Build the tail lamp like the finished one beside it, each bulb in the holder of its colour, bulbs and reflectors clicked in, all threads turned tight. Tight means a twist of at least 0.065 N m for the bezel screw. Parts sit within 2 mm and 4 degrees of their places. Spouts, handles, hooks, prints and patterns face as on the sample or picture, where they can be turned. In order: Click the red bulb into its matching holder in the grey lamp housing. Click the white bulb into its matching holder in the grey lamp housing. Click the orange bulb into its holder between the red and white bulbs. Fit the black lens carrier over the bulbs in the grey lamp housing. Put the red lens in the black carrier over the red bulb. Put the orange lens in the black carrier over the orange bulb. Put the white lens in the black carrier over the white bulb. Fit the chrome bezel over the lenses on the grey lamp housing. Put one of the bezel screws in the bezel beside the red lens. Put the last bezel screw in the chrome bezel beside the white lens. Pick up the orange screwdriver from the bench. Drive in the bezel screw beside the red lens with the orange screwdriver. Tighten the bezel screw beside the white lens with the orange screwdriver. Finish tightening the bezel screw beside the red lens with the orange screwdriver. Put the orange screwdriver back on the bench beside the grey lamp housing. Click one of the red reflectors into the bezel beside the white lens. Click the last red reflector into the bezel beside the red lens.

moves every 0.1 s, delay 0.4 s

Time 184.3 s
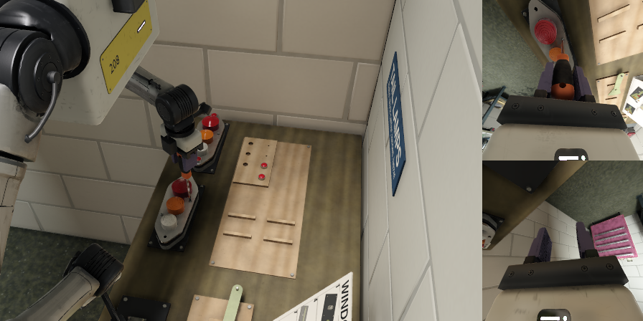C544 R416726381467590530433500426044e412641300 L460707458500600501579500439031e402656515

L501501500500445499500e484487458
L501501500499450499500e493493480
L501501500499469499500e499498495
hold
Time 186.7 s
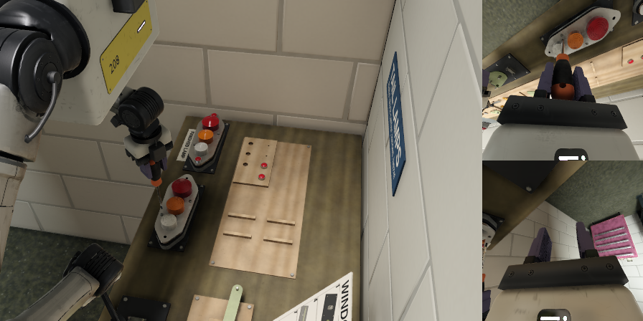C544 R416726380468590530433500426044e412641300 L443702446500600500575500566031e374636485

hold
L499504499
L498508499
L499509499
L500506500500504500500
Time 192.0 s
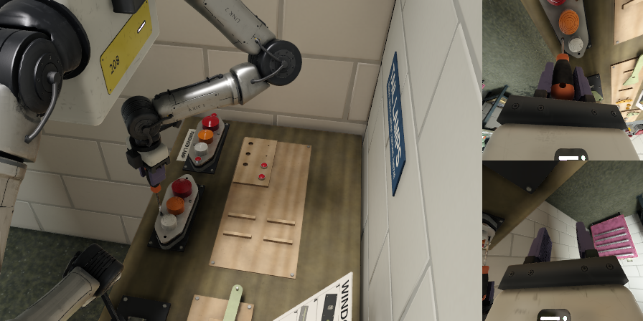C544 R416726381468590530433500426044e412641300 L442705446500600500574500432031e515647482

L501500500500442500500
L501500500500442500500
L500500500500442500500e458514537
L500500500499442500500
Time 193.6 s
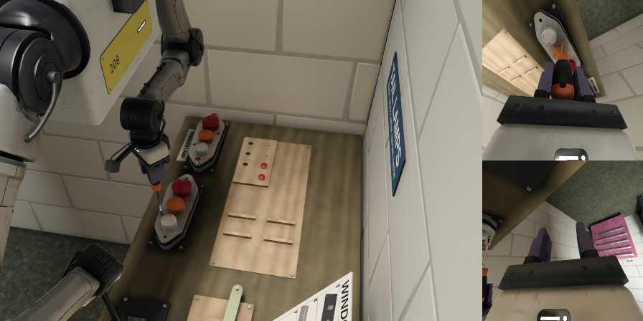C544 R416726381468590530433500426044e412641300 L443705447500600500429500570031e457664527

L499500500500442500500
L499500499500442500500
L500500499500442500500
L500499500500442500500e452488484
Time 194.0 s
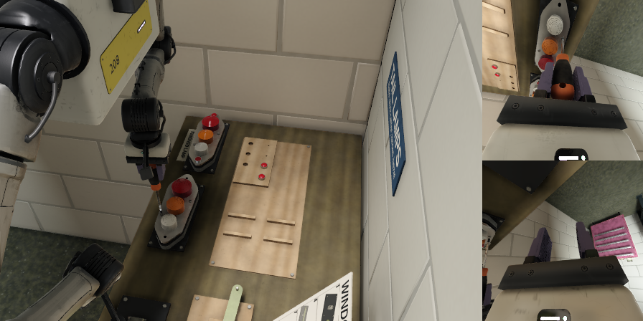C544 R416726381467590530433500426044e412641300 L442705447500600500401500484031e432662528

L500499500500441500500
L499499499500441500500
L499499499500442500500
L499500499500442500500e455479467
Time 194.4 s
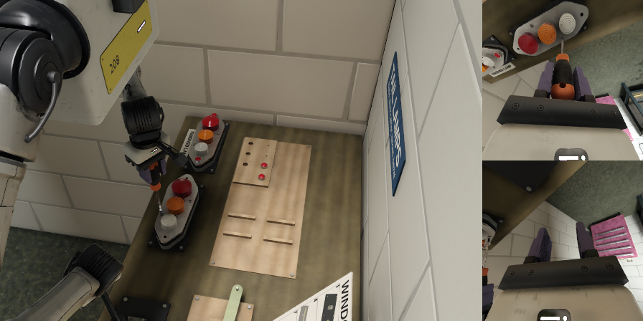C544 R416726381467590530433500426044e412641300 L442705447500600500436500423031e416660524

L500499499499442499500
L500499499500445499500
L500499499500464500500
hold
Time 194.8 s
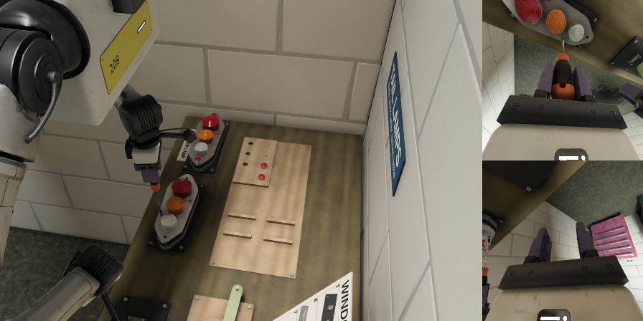C544 R416726381467590530433500426044e412641300 L442705447500600500514500401031e396653514

hold
hold
hold
hold
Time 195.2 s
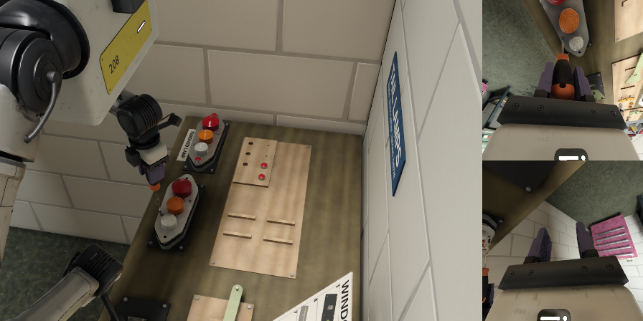C544 R415726380467590530433500426044e412641300 L442705446500600500570500428031e381644499

L500505500
L500509500500503500500
L500507500500522500500e518513521
L500503500500543500500e532521536
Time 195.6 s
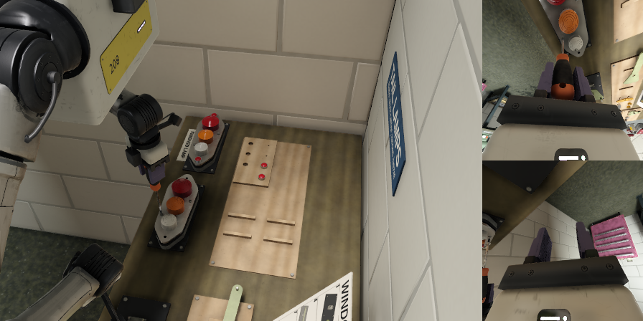C544 R416726381468590530433500426044e412641300 L442705446500600500569500428031e381644499

L500503501500555500500
L500503501500557499500
L500503500500557499500e548520535
L501503500500557499500
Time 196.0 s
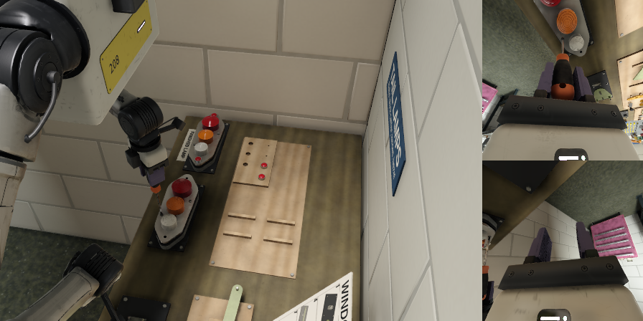C544 R416726381468590530433500426044e412641300 L442706446500600500554500416031e384646501

L501503500500557500500
L501503500499558499500
L501503500499558499500
L501503500499557499500
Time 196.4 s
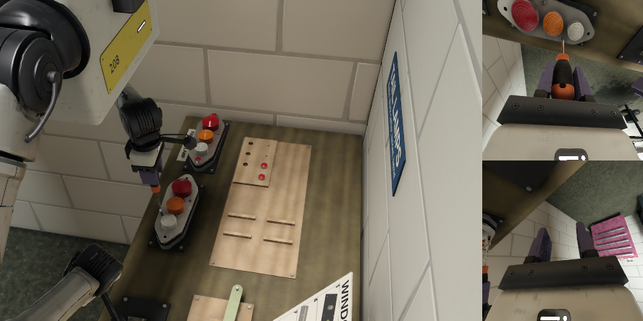C544 R416726381468590530433500426044e412641300 L442706447500600500479500402031e401655517

L501503499499557499500
L501503499499558499500e552508508
L501503499499557500500
L501503499499557500500
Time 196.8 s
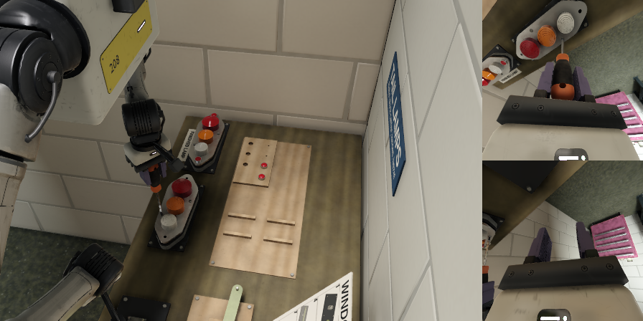C544 R416726381468590530433500426044e412641300 L442706447500600501410500456031e425662526

L500503499499558499500
L500503499499558499500
L500503499499557500500
L500503499499557500500
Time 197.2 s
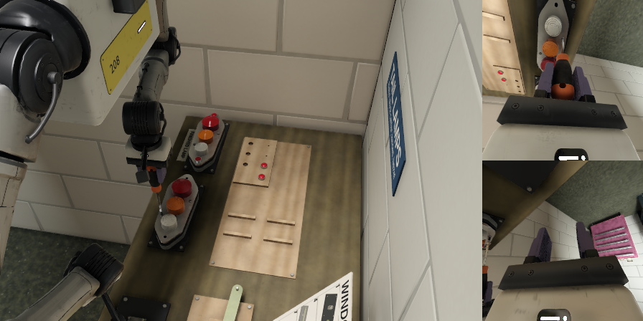C544 R416726381468590530433500426044e411641300 L443706447500600501403499524031e440664528

L500503499499558500500
L499503498500557500500
L499503498500557500500
L499503499499557500500
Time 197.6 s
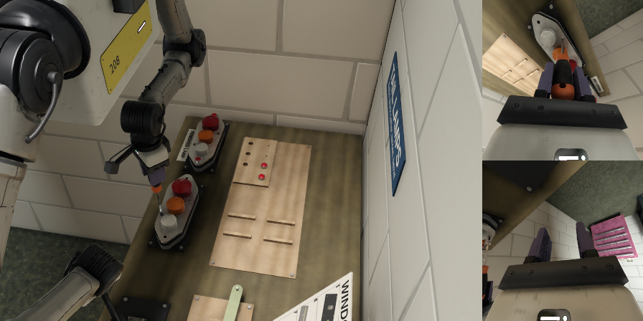C544 R416726381468590530433500426044e411641300 L443706447500600501450500586031e458665526

L499503500499558500500
L499503499499558500500
L499503499500557500500
L499503499500557500500
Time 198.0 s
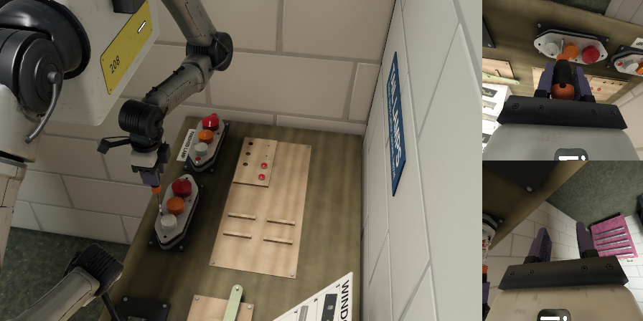C544 R416726381468590530433500426044e411641300 L443707446501600501527499596031e475664520

L499503500500558500500
L499503500500558500500
L499503500500557500500
L499503501500554500500
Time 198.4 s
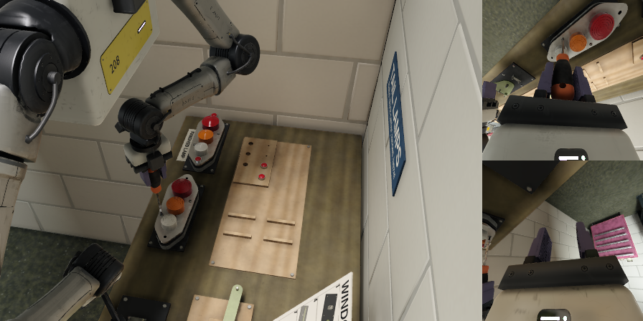C544 R416726381468590530433500426044e411641300 L443707446501600500588499548031e492660511

L500503501500535500500
L500503501500515500500
hold
hold
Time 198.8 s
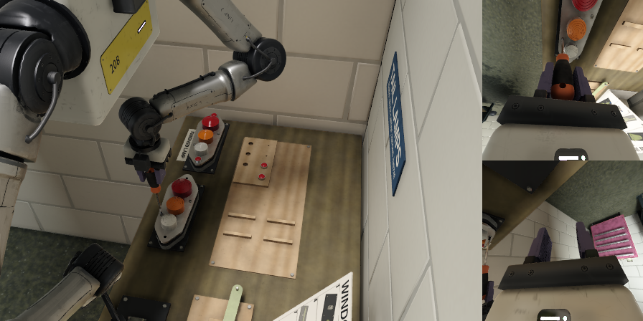C544 R416726381468590530433500426044e411641300 L442707446501600500596499470031e507654495

L500498500500497501500
L500493500500490501500e495503512
L500493500500472500500e485510527
L500496500500454500500e474516538
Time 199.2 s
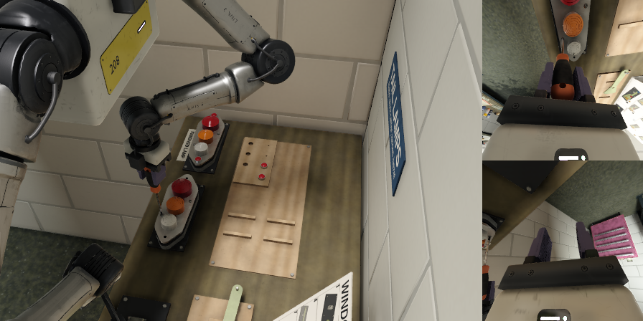C544 R416726381468590530433500426044e412641300 L442707446501600500587499450031e512650487

L500500500500443500500e467519543
L501500500499441500500
L501500500499442500500
L501499500500442500500
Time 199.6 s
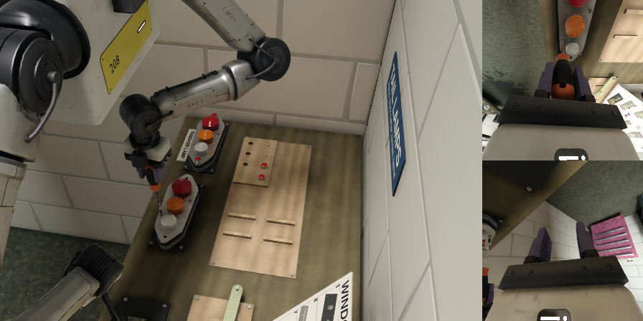C544 R416726380468590530433500426044e412641300 L442705446500600500597500475031e509652492

L500500500500441500500
L500500500500441500500
L500500501500442500500
L500500501500442500500
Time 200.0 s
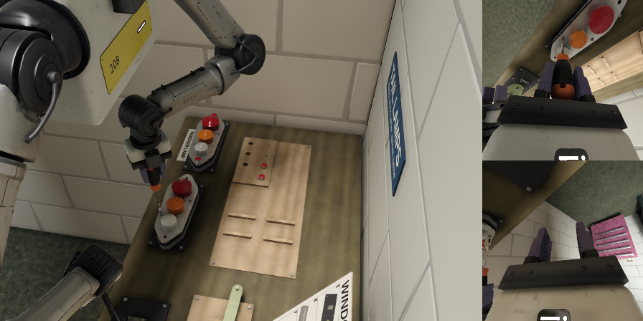C544 R416726381468590530433500426044e412641300 L443705446500600500578500562031e491660512

L500500500500441499500
L500500500500441500500
L500499500500442500500
L500499501500442500500
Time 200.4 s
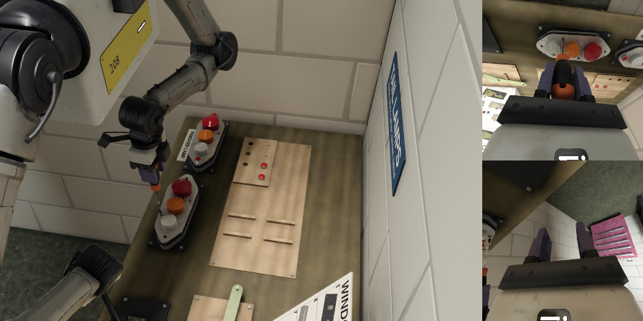C544 R416726381468590530433500426044e412641300 L443705446500600500517500599031e478663520

L499500501500441500500
L499500500499441500500
L499500500500442499500
L499499500500442500500
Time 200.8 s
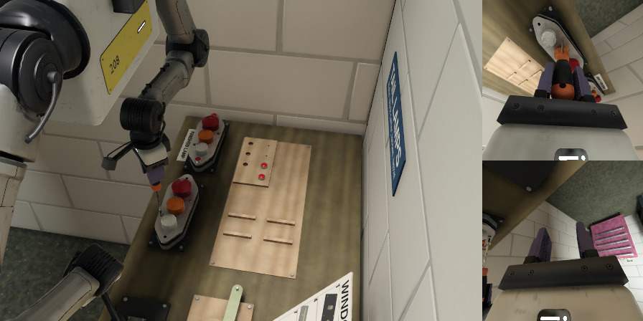C544 R416726381468590530433500426044e412641300 L443705447500600500431500572031e456665527

L499499500500442500500
L500499500499442500500
L500500500500442500500
L499500499500442500500
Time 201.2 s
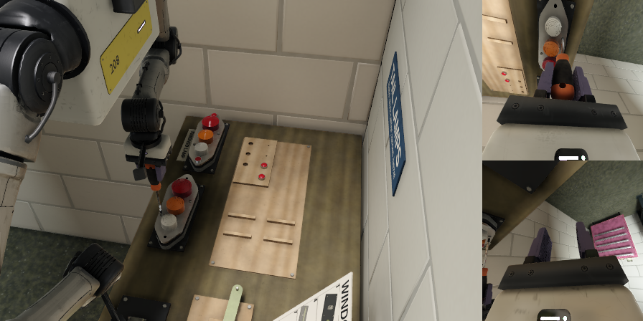C544 R416726381468590530433500426044e412641300 L443705447500600500400500508031e441664528

L499500499500441500500
L499499499500441500500
L500499499500441500500e452482474
L500499499500442499500
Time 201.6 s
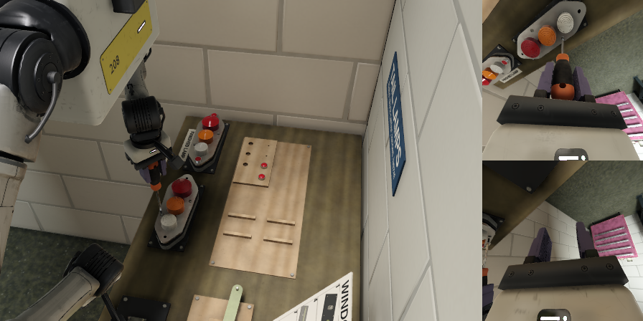C544 R416726381467590530433500426044e412641300 L442705447500600500427500432031e421661526

L500500499500442499500
L499500499500442500500
L500499499499442500500e461475456
L501499499499446500500
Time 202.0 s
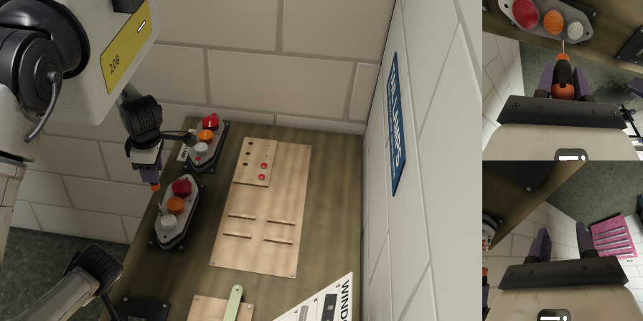C544 R416726381467590530433500426044e412641300 L442705447500600500502500400031e400654516

L501499500500465500500
L500499499500486500500
hold
hold
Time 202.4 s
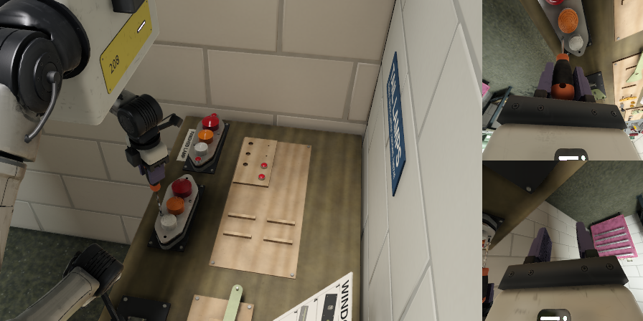C544 R416726381467590530433500426044e412641300 L442705446500600499574499433031e382644500

L500502500
L500505501
L500506501
L500506500500503500500
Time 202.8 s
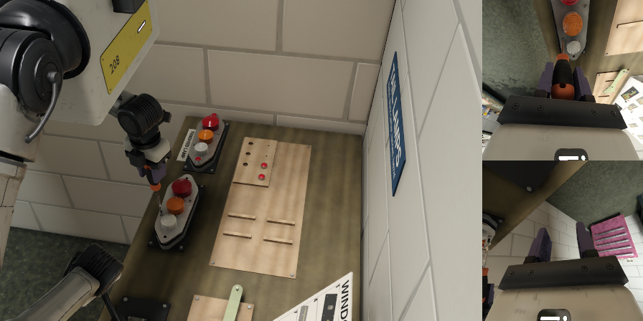C544 R416726381468590530433500426044e412641300 L442705446500600500587500450031e377640492

L500504500501522500500e515513522
L500503501501543500500e528523540
L500503501500555500500
L500503501500557499500
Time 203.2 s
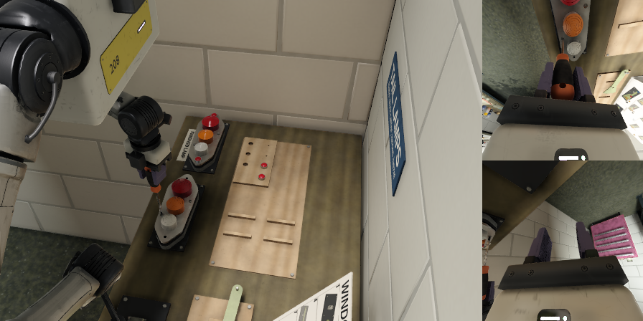C544 R416726381468590530433500426044e412641300 L442707446500600499587499450031e377640492

L500503501500557499500e544522540
L500503501500557499500
L500503501500557499500
L500503500500557499500
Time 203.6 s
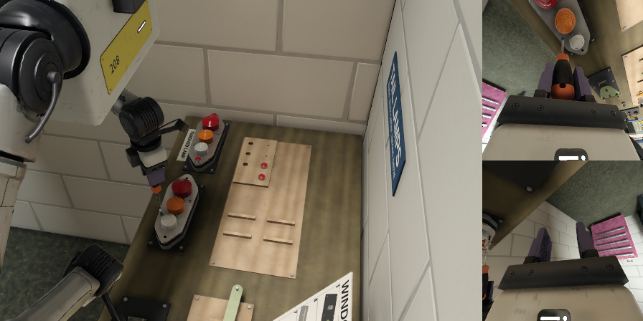C544 R416726381468590530433500426044e412641300 L442707447500600500545500411031e386648504

L501503500500558499500e553516523
L501503500500558499500
L501503500500558499500
L501503500500557499500
